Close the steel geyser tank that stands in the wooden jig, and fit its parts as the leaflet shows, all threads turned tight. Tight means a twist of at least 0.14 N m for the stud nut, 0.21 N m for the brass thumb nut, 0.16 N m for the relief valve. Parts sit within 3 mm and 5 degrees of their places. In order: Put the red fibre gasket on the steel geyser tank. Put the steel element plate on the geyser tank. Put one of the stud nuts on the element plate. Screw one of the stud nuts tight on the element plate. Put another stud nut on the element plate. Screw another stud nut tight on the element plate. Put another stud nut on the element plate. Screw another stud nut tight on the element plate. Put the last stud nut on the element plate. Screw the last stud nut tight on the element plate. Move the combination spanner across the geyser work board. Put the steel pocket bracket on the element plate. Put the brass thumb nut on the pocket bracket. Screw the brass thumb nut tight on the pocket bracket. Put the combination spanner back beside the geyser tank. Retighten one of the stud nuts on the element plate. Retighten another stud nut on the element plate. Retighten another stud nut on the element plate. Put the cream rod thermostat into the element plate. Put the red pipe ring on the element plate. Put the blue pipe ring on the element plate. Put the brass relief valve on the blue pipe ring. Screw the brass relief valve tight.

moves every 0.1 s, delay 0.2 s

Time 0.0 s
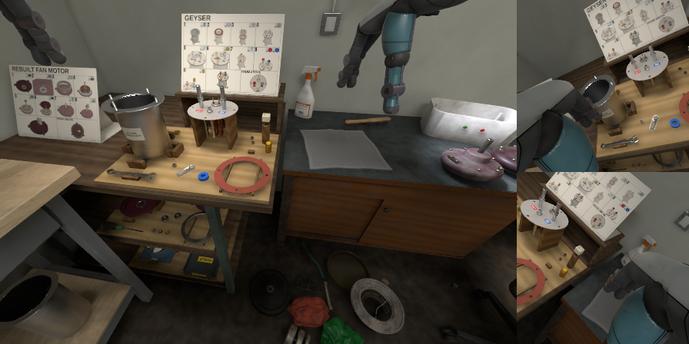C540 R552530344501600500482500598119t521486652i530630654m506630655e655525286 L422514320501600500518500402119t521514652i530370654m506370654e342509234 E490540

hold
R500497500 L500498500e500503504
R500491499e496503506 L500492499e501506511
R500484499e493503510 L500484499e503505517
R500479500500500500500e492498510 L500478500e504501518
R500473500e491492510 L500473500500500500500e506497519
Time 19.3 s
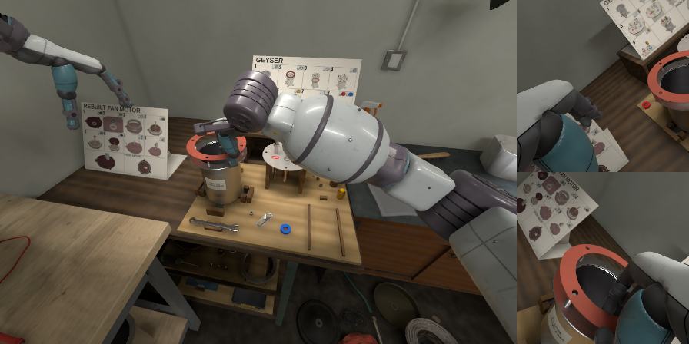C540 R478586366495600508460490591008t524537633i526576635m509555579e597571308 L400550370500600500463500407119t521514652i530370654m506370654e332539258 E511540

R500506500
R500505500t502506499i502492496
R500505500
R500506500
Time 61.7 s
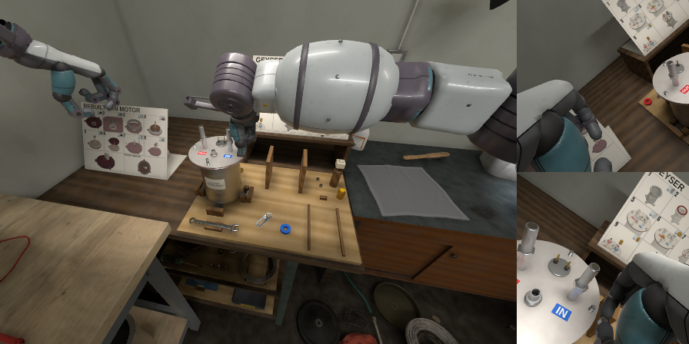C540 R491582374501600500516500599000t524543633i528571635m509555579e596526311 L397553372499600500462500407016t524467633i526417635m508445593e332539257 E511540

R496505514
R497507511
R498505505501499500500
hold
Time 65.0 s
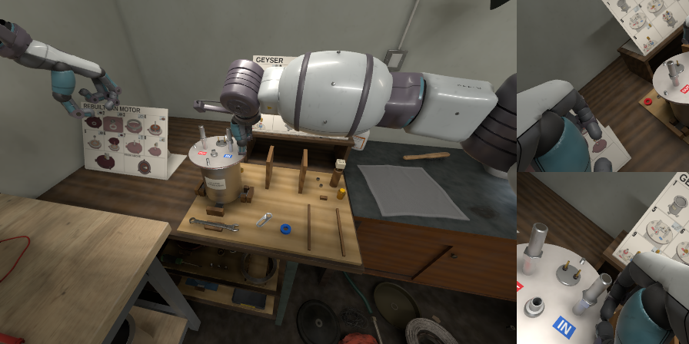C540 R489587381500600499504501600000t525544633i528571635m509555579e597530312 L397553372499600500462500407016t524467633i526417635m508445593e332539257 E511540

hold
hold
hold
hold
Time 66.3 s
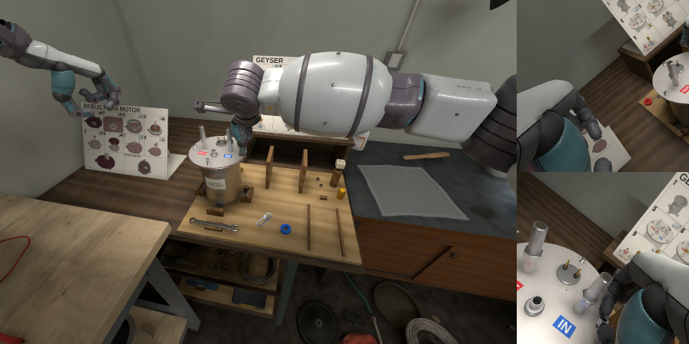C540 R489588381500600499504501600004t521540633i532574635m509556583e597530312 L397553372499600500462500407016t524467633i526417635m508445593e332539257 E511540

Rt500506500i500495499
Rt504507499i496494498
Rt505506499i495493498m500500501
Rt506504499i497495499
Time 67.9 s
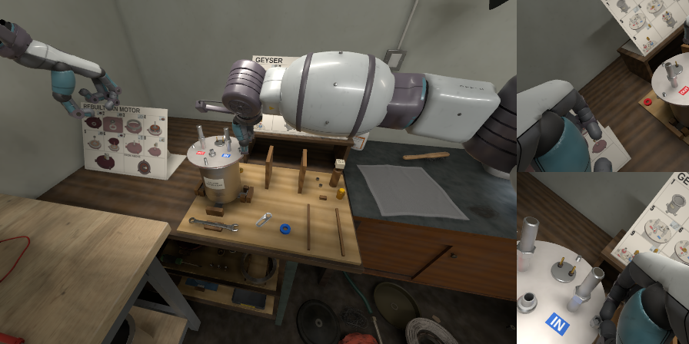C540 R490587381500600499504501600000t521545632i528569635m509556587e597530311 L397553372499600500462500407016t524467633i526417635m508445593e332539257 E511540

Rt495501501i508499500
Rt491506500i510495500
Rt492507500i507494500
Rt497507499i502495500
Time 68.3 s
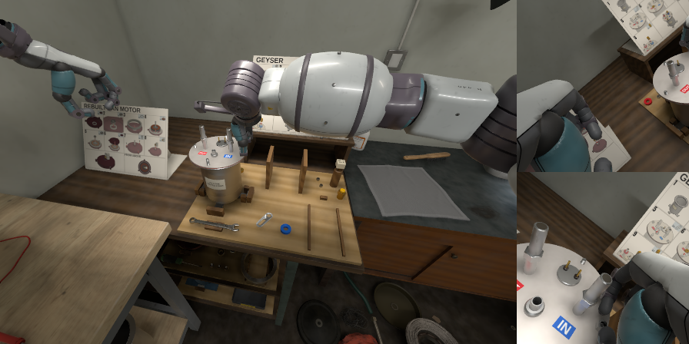C540 R489588381500600499503501600003t516540634i535573635m509556587e597530312 L397553372499600500462500407016t524467633i526417635m508445593e332539257 E511540

Rt503507499i498494499
Rt506507498i496493498
R500500500t506505499
Rt506503499
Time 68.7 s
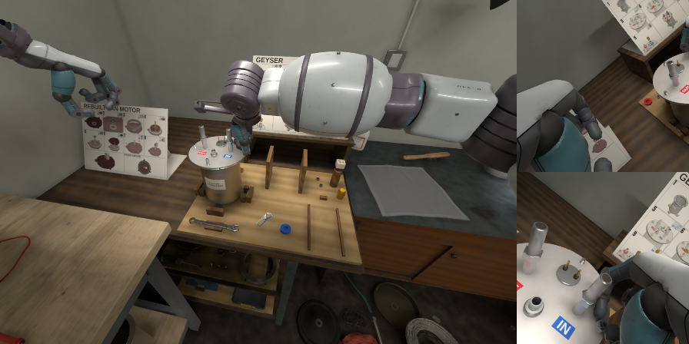C540 R489588381500600499504501600000t514548633i536565634m509556587e597530312 L397553372499600500462500407016t524467633i526417635m508445593e332539257 E511540

Ri497498498
Rt506500500i496499498
Rt507500499i495499498
Rt508500499i496499498
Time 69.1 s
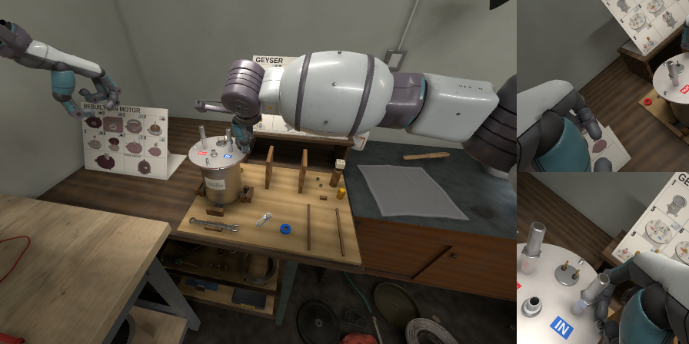C540 R490587381500600500504500600000t516550632i535565635m509556587e597530312 L397553372499600500462500407016t524467633i526417635m508445593e332539257 E511540

Rt509500499i497499499
Rt509501500i498500500
Ri498500500
Rt506501500
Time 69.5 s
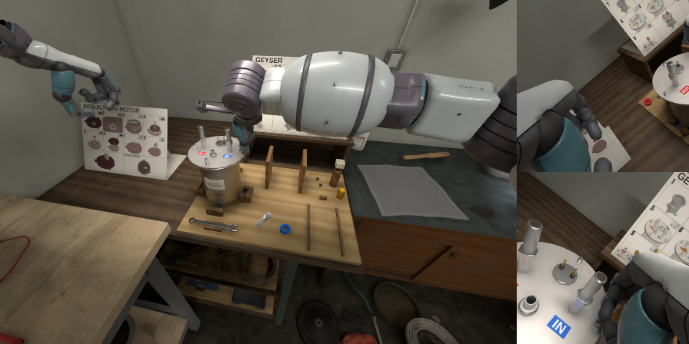C540 R490587381500600499504501600000t520548631i529565634m509556587e597530311 L397553372499600500462500407016t524467633i526417635m508445593e332539257 E511540

Rt506497501i499504501
Rt506492502i499508502
Rt506491502i499509501
Rt505493502
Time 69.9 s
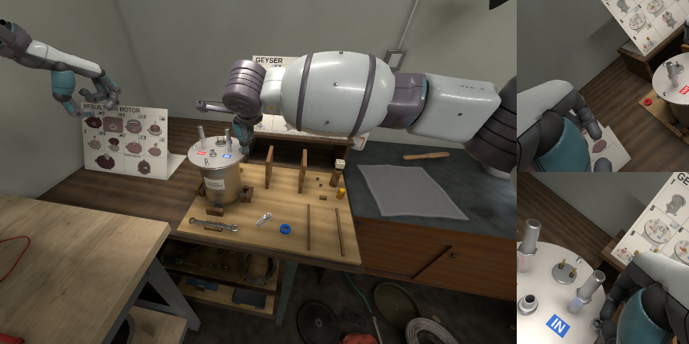C540 R490587381500600500504500600000t521546631i527570635m509556587e597530311 L397553372499600500462500407016t524467633i526417635m508445593e332539257 E511540

Rt504495502
Ri501500500
Rt504496502
Rt501500500i499500500m500500501
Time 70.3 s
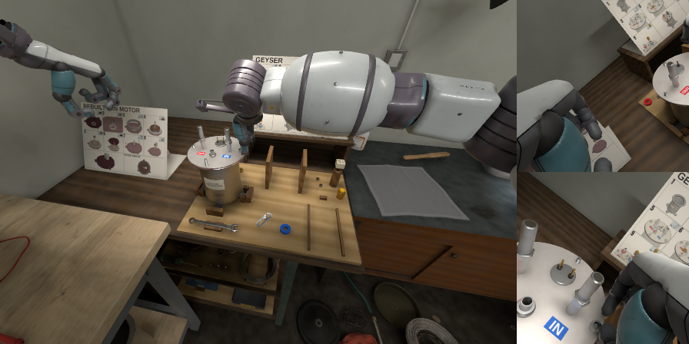C540 R490587381500600499504501600003t521543631i527575635m509556587e597530311 L397553372499600500462500407016t524467633i526417635m508445593e332539257 E511540

Rt503498502i499502500m500499505
Rm500499506
Rt505496503m500500503
R496501499500502500500t506495503i500501500m500500502
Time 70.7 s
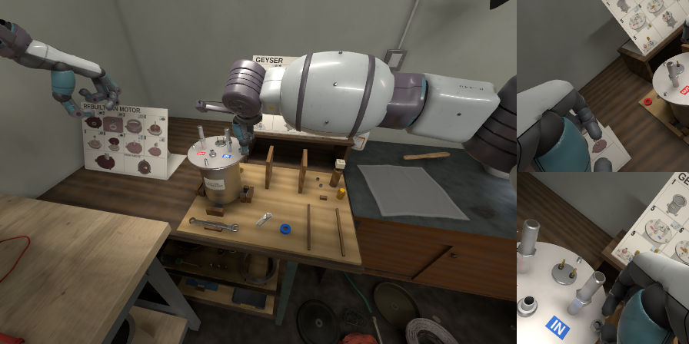C540 R490587381500600499504501600003t520542631i527577635m509555591e597530311 L397553372499600500462500407016t524467633i526417635m508445593e332539257 E511540

R496501498501505500500t507495503
R497501499501507500500t507497502
R499501500500508499500
R500501500500508499500t501501499
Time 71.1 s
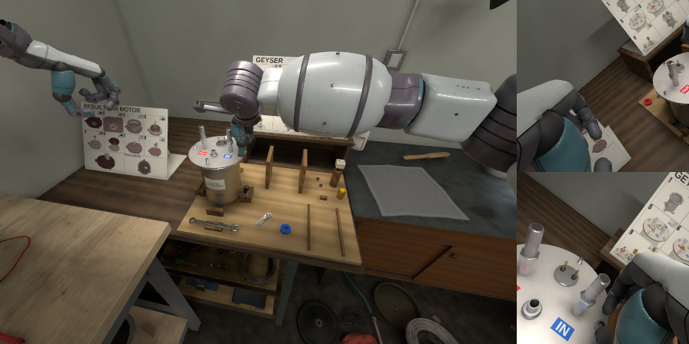C540 R489588381499600500509500600009t526537634i527578635m509555593e596530312 L397553372499600500462500407016t524467633i526417635m508445593e332539257 E511540

R500501500500506500500t499502499
R501501500500503500500t497502499
Rt497502499
Rt497502499
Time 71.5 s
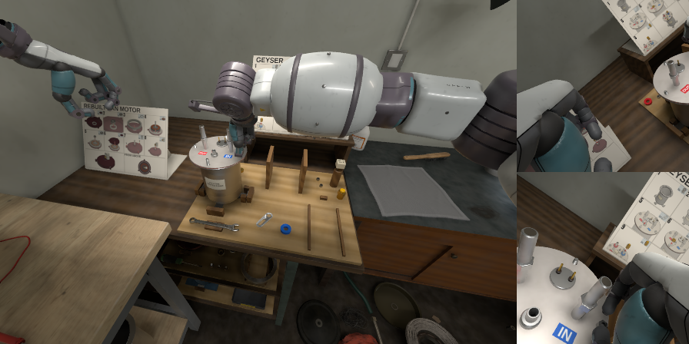C540 R489588380500600500518500598009t526537634i527578635m509555593e593530313 L397553372499600500462500407016t524467633i526417635m508445593e332539257 E511540

Rt498502499
Rt499501499i500499500
Rt500500499i500496500
Rt501500500i500495500
Ri500495500
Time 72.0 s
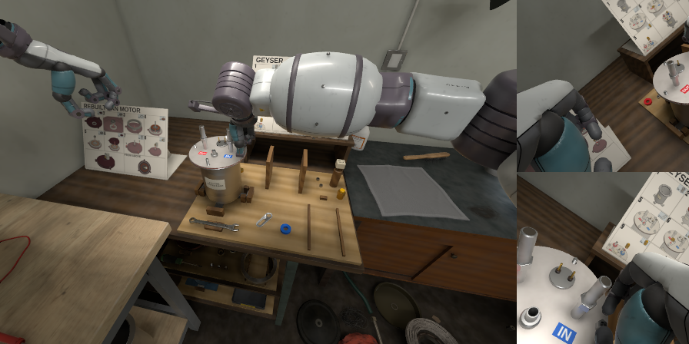C540 R489588380500600500518500598008t524537633i527576635m509555593e593530313 L397553372499600500462500407016t524467633i526417635m508445593e332539257 E511540

Ri500495500
Ri501495500
Ri501495500
Ri501495500
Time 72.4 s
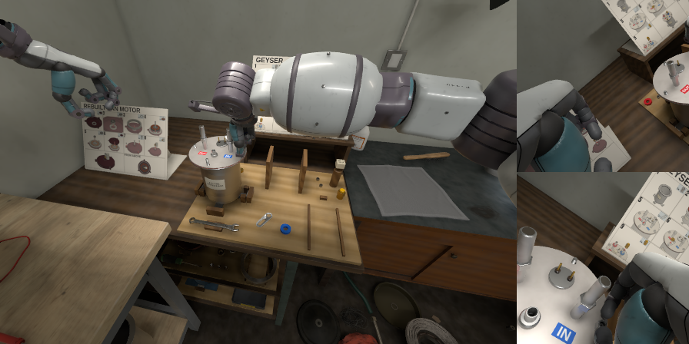C540 R490588380500600500518500598005t524537633i527570635m509555593e593530313 L397553372499600500462500407016t524467633i526417635m508445593e332539257 E511540

Rt500503499i500500499m500500499
Rt500505498i500499498m500499496
Rt500505499
Rt500506499i500497499m500500496
Rm500500496
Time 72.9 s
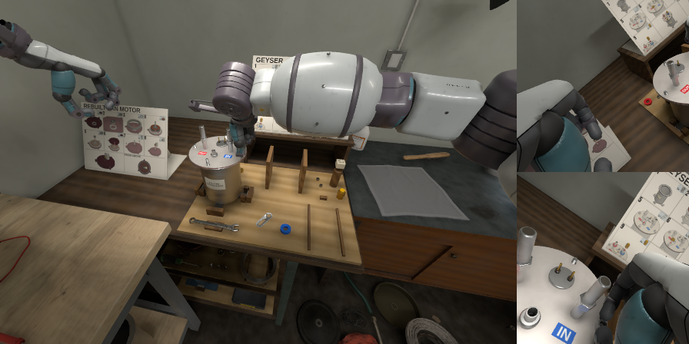C540 R489588380500600500518500598002t524538633i528567634m509554590e594530313 L397553372499600500462500407016t524467633i526417635m508445593e332539257 E511540

Rt501505499m500500496
Rm500500496
Rm500500497
Rm500501497
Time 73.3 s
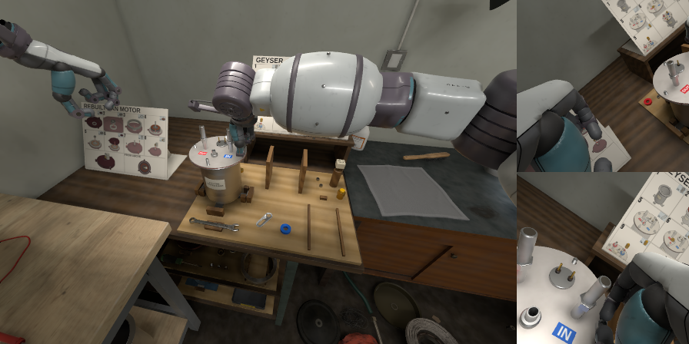C540 R489588380500600500518500598001t524539633i528567635m509554585e594530313 L397553372499600500462500407016t524467633i526417635m508445593e332539258 E511540

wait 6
Rt500502499i500498499m500500501
Rt500498500i501504500m500500503
Rt499497500i501505500m500500504
Rt496498500i504503500m500500504
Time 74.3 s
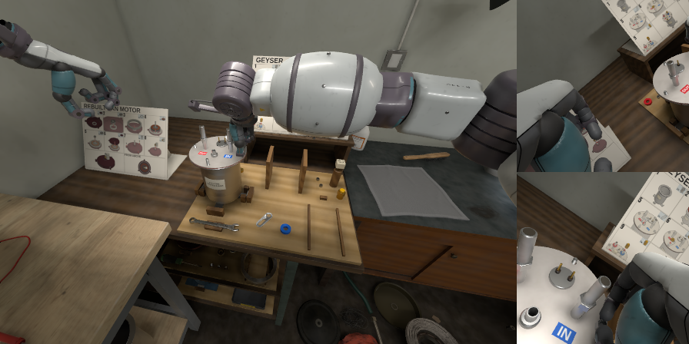C540 R489588380500600500518500598002t524539633i528567635m509555582e594530313 L397553372499600500462500407016t524467633i526417635m508445593e332539258 E511540

Rt492500500i507499500
Rt490503500i508496500m500500502
Rt493504500i505496500m500500502
Rt499505500i501496500
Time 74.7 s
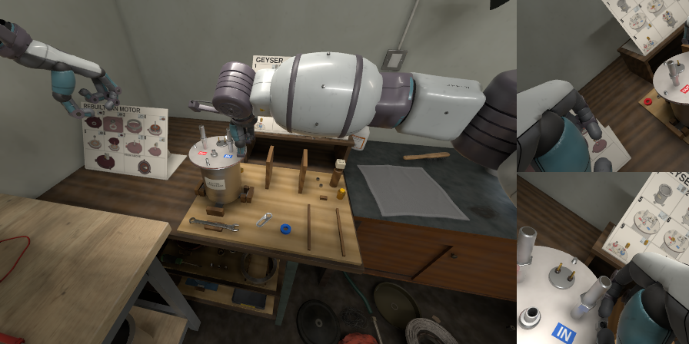C540 R490588380500600500518500598006t519537633i532570635m509555587e593530313 L397553372499600500462500407016t524467633i526417635m508445593e332539257 E511540

Rt503506499i497494498
Rt506507499i496493498m500500501
Rt505504499
Ri497496498m500500501
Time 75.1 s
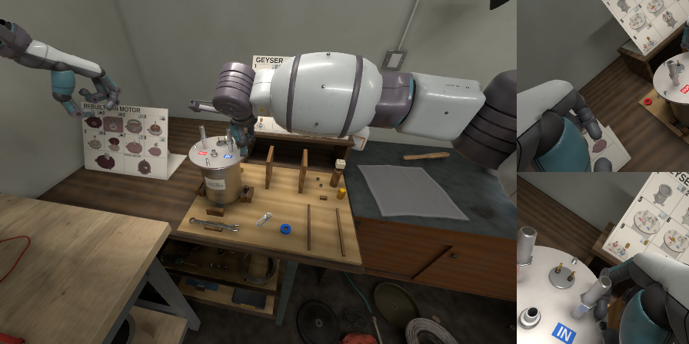C540 R489588380500600500518500598000t515543633i536564634m509555589e593530313 L397553372499600500462500407016t524467633i526417635m508445593e332539257 E511540

Rt505503499i496496498
Rt506503498i496497497
Rt507503498i496497497
Rt507504498i496497497m500500501
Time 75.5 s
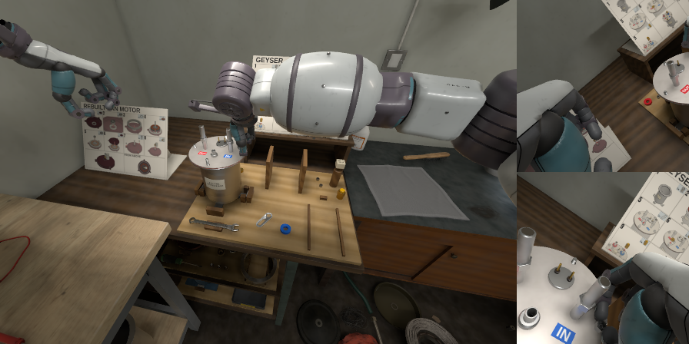C540 R490588381500600500518500598000t516542634i534564635m509555590e593530313 L397553372499600500462500407016t524467633i526417635m508445593e332539257 E511540

Rt507504498
Rt506505498
Rt506505498
Rt503499500i499502500
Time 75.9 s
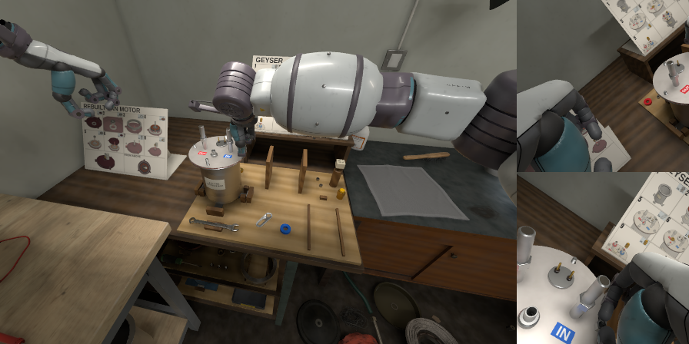C540 R490588380500600500518500598000t521540634i529566635m509555590e593530313 L397553372499600500462500407016t524467633i526417635m508445593e332539257 E511540

Rt503498499i499505500
Rt502497499i499506500
Rt498498500i501504500
Rt493500500i506500500
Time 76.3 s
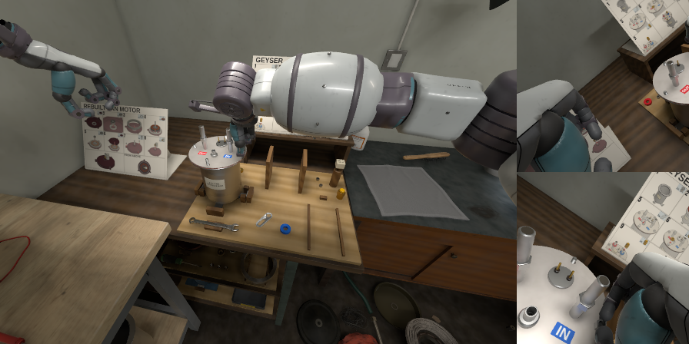C540 R490588380500600500518500598003t524538634i528568635m509555591e594530313 L397553372499600500462500407016t524467633i526417635m508445593e332539258 E511540

Rt490502500i509497500
Rt491503500i508496500
Rt495504500i503495500
Rt501506500i499494499
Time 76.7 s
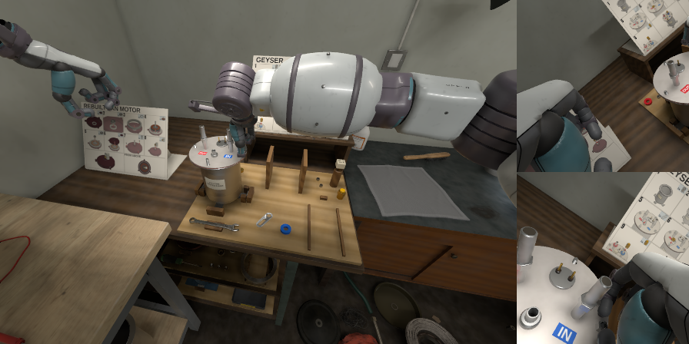C540 R489588380500600500518500598004t516538633i535570635m509555591e593530313 L397553372499600500462500407016t524467633i526417635m508445593e332539257 E511540

Rt505507499i496493498
Rt506506499i496494498
Rt505504499
Ri497496498
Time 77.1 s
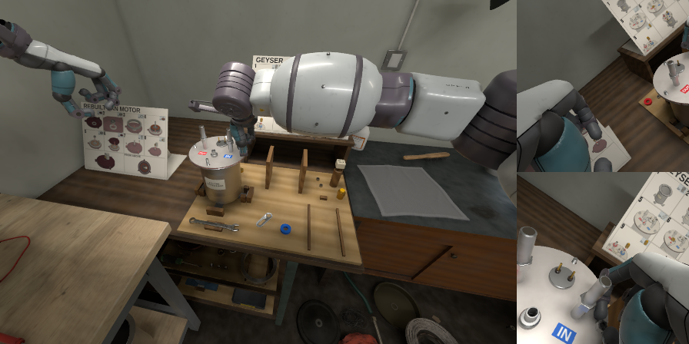C540 R490588380500600500518500598000t515543634i535564635m509555591e594530313 L397553372499600500462500407016t524467633i526417635m508445593e332539257 E511540

Rt505503498i496496497
Rt507503498i496497497
Rt507503498i496497497
Rt507504497i496497497
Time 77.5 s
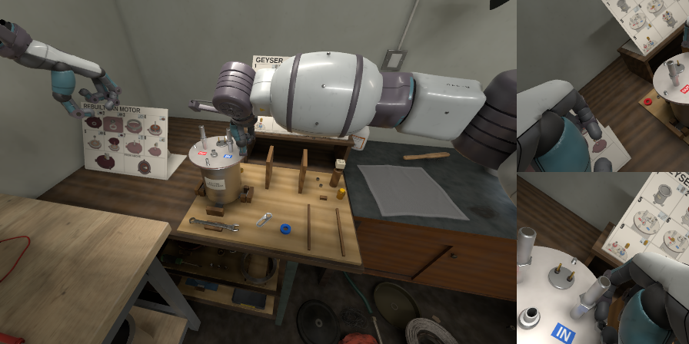C540 R490588381500600500518500598000t516542634i534565635m509555591e593530313 L397553372499600500462500407016t524467633i526417635m508445593e332539257 E511540

Rt507505497
hold
Rt503500500i500501500
Rt502498500i500503500
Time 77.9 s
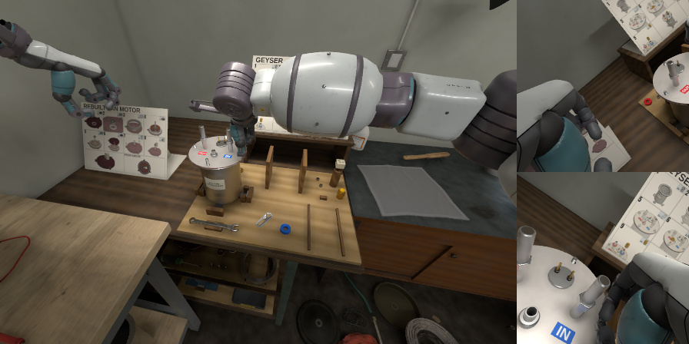C540 R490588380500600500518500598001t523539634i528566635m509555591e594530313 L397553372499600500462500407016t524467633i526417635m508445593e332539258 E511540

Rt502497500i500505500
Rt500497500
Rt495499500i504502500
R500500500t491501500i508498500
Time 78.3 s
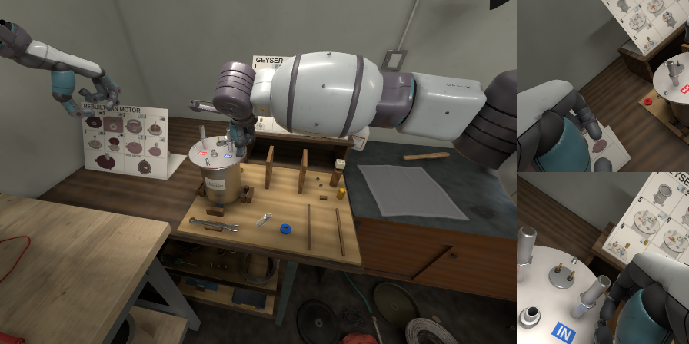C540 R489588380500600500518500598005t525537633i528570635m509555591e594530313 L397553372499600500462500407016t524467633i526417635m508445593e332539257 E511540

Rt490503500i509496500
Rt493504500i505496500
Rt498505499i500495499
Rt504507499i497493498
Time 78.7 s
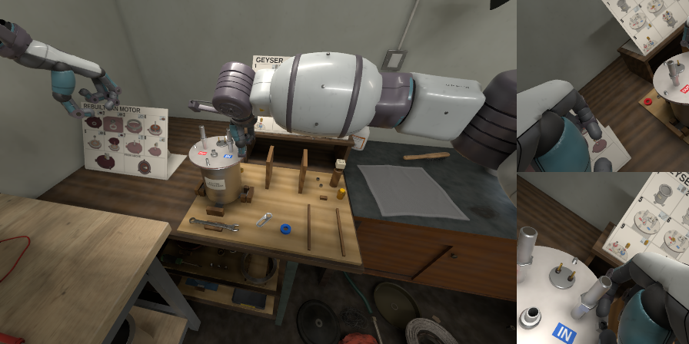C540 R489588380500600500518500598003t515538634i537568635m509555591e593530313 L397553372499600500462500407016t524467633i526417635m508445593e332539257 E511540

Rt506507499i496493498
Rt505504500
Ri496496498
Rt505503498
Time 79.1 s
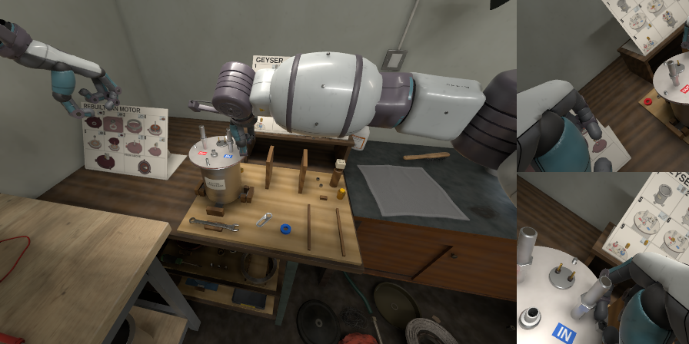C540 R489588380500600500518500598000t515543634i536563635m509555591e593530313 L397553372499600500462500407016t524467633i526417635m508445593e332539257 E511540

Rt506503498i496496497
Rt507503498i496497497
Rt507504498i496497497
Rt507505498
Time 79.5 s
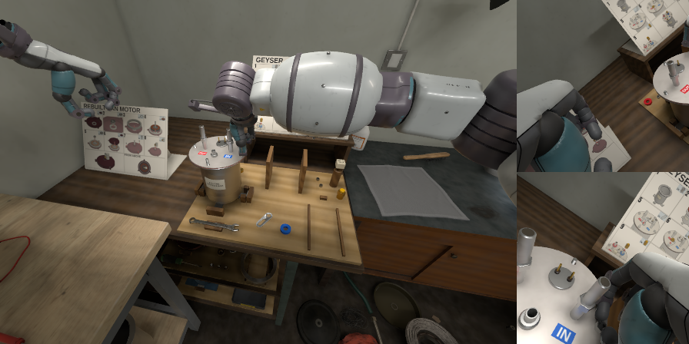C540 R490588381500600500518500598000t518540634i532565636m509555591e593530313 L397553372499600500462500407016t524467633i526417635m508445593e332539257 E511540

Rt506505497
hold
Rt503498499i499502499
Rt502497500i499505500
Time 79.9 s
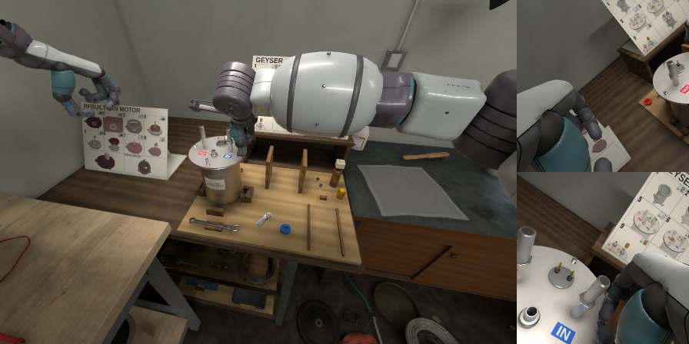C540 R490588380500600500518500598001t523540634i528566635m509555591e594530313 L397553372499600500462500407016t524467633i526417635m508445593e332539258 E511540

Rt501497500i499505500
Rt497498500i503503500
Rt492500500i506499499
Rt489502501i509497500
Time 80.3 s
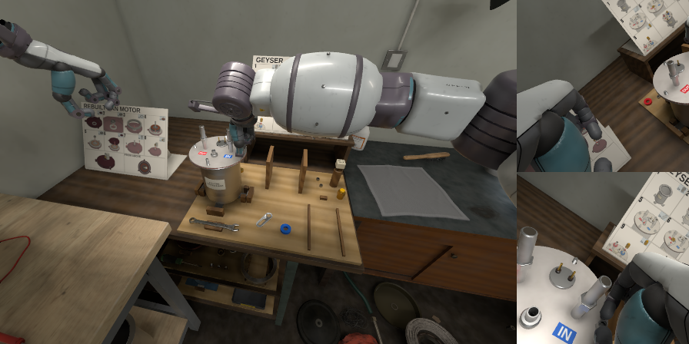C540 R489588380500600500518500598006t525537633i528571635m509555591e593530313 L397553372499600500462500407016t524467633i526417635m508445593e332539257 E511540

Rt491503500i507496500
Rt497505500i503495500
Rt502506499i498494499
Rt505508499i495493498
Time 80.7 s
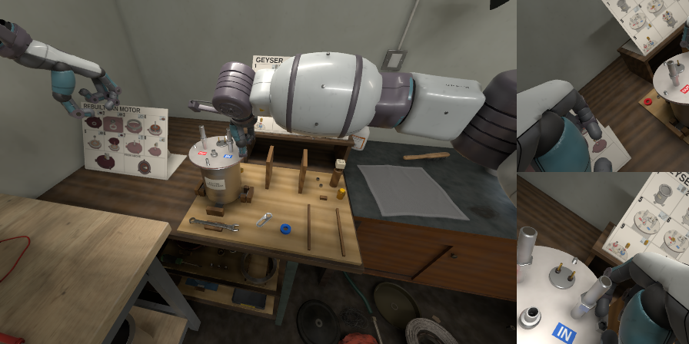C540 R489588380500600500518500598002t513539633i537567635m509555591e593530313 L397553372499600500462500407016t524467633i526417635m508445593e332539257 E511540

Rt505505499
Rt505504499
Rt506503498
Ri497496497
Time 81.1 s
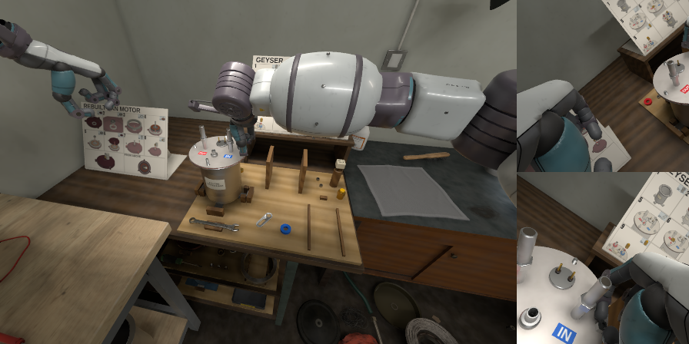C540 R489588380500600500518500598000t515543634i535564635m509555591e593530313 L397553372499600500462500407016t524467633i526417635m508445593e332539257 E511540

Rt507503498i496497497
Rt508503498i496497497
Rt508504498i496496497
Rt507505498
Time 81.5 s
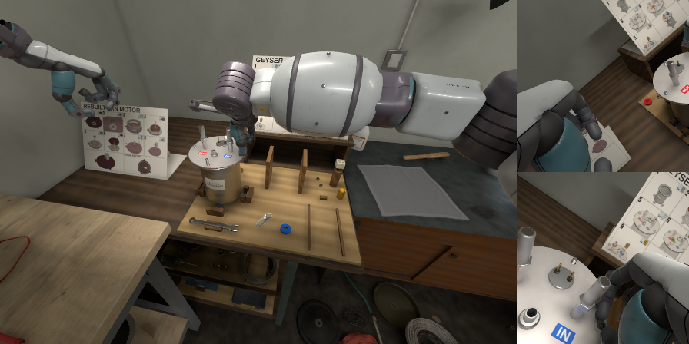C540 R490588380500600500518500598000t518540634i532566635m509555591e593530313 L397553372499600500462500407016t524467633i526417635m508445593e332539257 E511540

Ri499496498
Rt503499500i500501500
Rt502498500i500504500
Rt501497499i499505499
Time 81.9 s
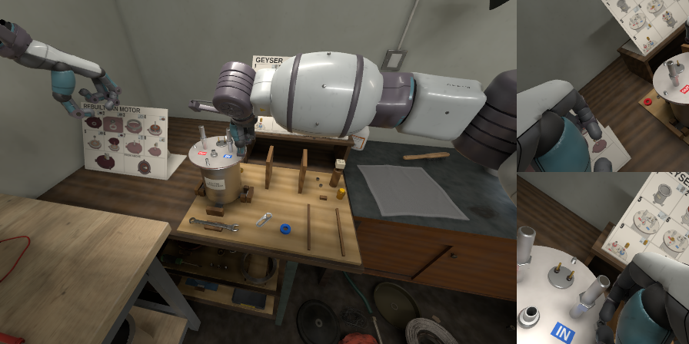C540 R490588380500600500518500598001t523539634i528566635m509555591e594530313 L397553372499600500462500407016t524467633i526417635m508445593e332539258 E511540

Rt499498500i501504500
Rt494499500i505501500
Rt490501500i508498500
Rt490503500i508496500
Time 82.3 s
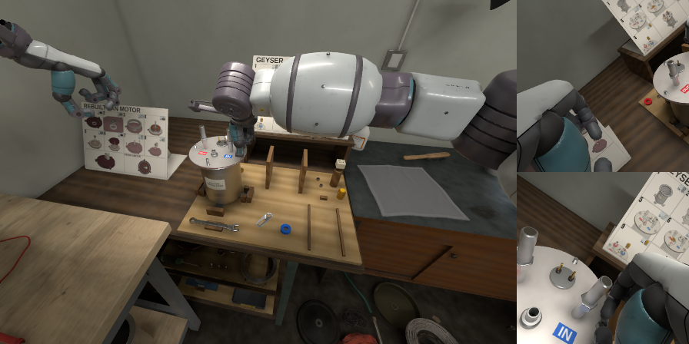C540 R489588380500600500518500598006t524537633i528571635m509555591e594530313 L397553372499600500462500407016t524467633i526417635m508445593e332539257 E511540

Rt494504500i504495500
Rt500505500i500494499
Rt504507499i496493498
Rt505507499i496493498
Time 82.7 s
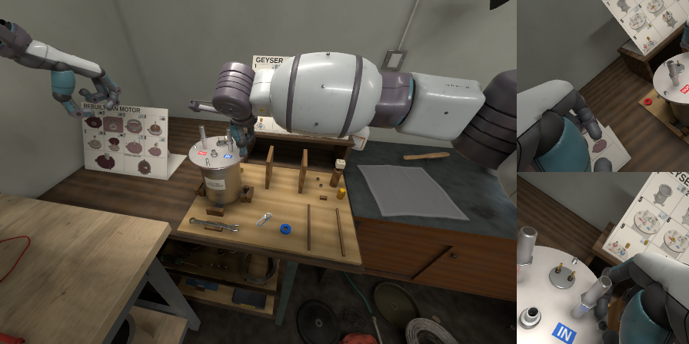C540 R489588380500600500518500598000t513540633i537566635m509555591e593530313 L397553372499600500462500407016t524467633i526417635m508445593e332539257 E511540

Rt505504499i497496498
hold
Rt506503498i496497497
Rt507503498
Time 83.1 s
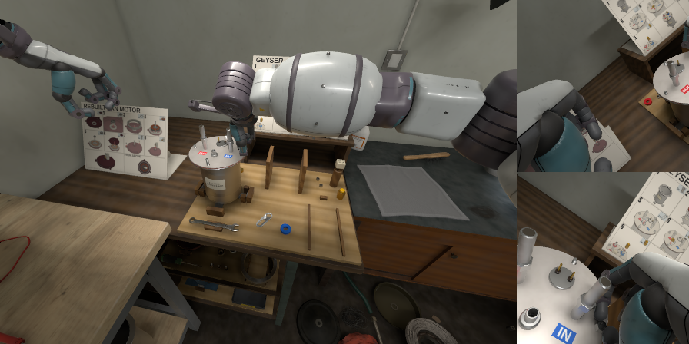C540 R489588381500600500518500598000t515543634i535563635m509555591e593530313 L397553372499600500462500407016t524467633i526417635m508445593e332539257 E511540

Rt508503498i496497497
Rt508504498i497496497
Ri497496497
Rt506505497
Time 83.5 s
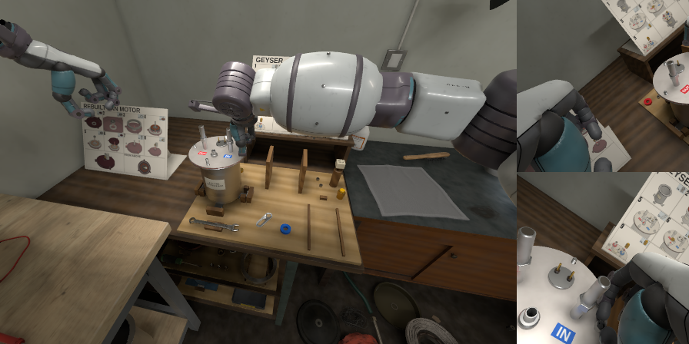C540 R490588380500600500518500598000t520540634i531566635m509555591e593530313 L397553372499600500462500407016t524467633i526417635m508445593e332539257 E511540

hold
Rt502498500i499502500
Rt501497500i499505499
Ri500505499
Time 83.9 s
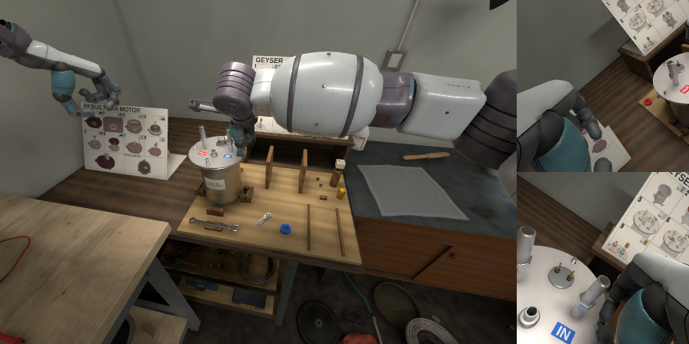C540 R490588380500600500518500598001t524540633i528566635m509555591e594530313 L397553372499600500462500407016t524467633i526417635m508445593e332539258 E511540

Rt496498500i503503500
Rt492500500i508499500
Rt489502500i509496500
Rt492504500i506495500
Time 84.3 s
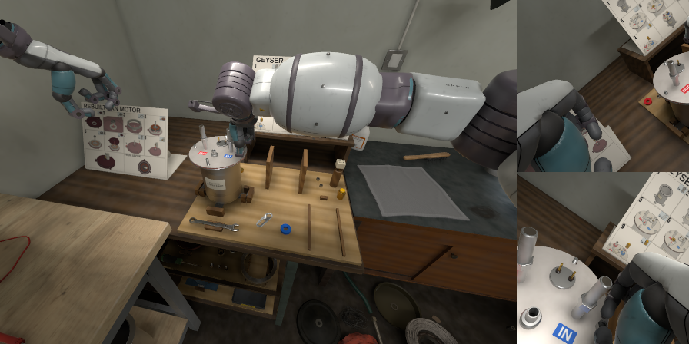C540 R489588380500600500518500598006t522537633i530571634m509555591e593530313 L397553372499600500462500407016t524467633i526417635m508445593e332539257 E511540

Rt498505500i501495500
Rt503506499i497494499
Rt505507499i496493498
Rt505504499i497495498
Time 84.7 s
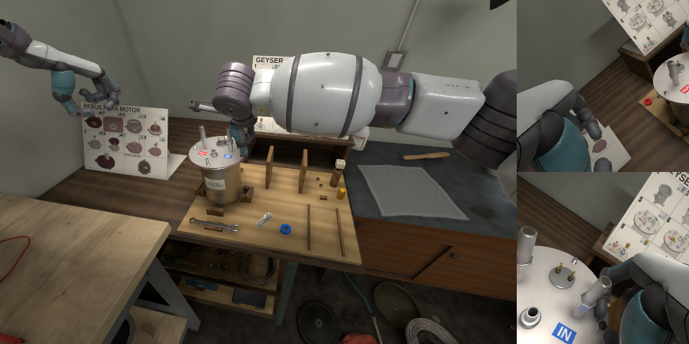C540 R489588380500600500518500598000t513540633i537566635m509555591e593530313 L397553372499600500462500407016t524467633i526417635m508445593e332539257 E511540

Rt505504499i497496498
Rt506503499
Rt506503498i496497497
Rt507503498i496497497
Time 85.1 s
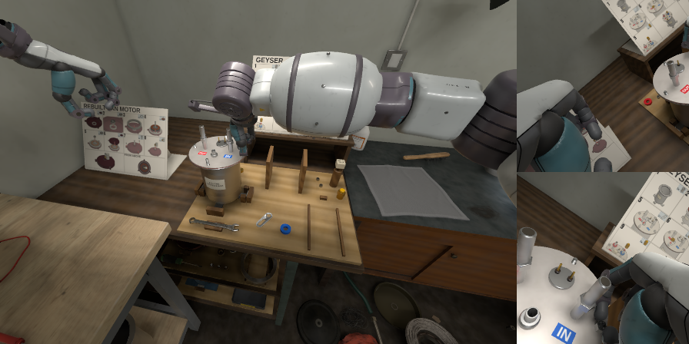C540 R489588381500600500518500598000t515542634i535564635m509555591e593530313 L397553372499600500462500407016t524467633i526417635m508445593e332539257 E511540

Rt508504498i496497497
Rt508504498i497496497
hold
Rt505505498i499496498
